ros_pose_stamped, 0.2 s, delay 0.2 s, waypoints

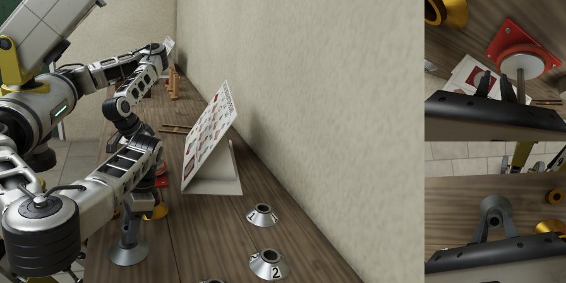R 303 -190 55, -19 -7 -98, -38 93 0, 30. L 334 117 83, 48 21 -86, -50 86 -7, 22. Base. Camera 423 -793 561, 8 91 -41, 100 -6 6
right_pose: {position: {x: 0.3030, y: -0.1896, z: 0.0550}, orientation: {x: 0.191, y: -0.976, z: 0.018, w: 0.099}}
right_gripper: {position: 0.0305}
left_pose: {position: {x: 0.3337, y: 0.1170, z: 0.0830}, orientation: {x: -0.260, y: 0.927, z: 0.036, w: 0.267}}
left_gripper: {position: 0.0225}
base: {forward: 0.0000, left: 0.0000, turn_left: 0.000}

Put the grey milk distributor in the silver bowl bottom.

right_pose: {position: {x: 0.3030, y: -0.1897, z: 0.0557}, orientation: {x: 0.186, y: -0.977, z: 0.020, w: 0.100}}
right_gripper: {position: 0.0204}
left_pose: {position: {x: 0.3441, y: 0.1574, z: 0.1650}, orientation: {x: -0.261, y: 0.927, z: 0.036, w: 0.267}}
base: {forward: -0.0002, left: 0.0000, turn_left: 0.000}
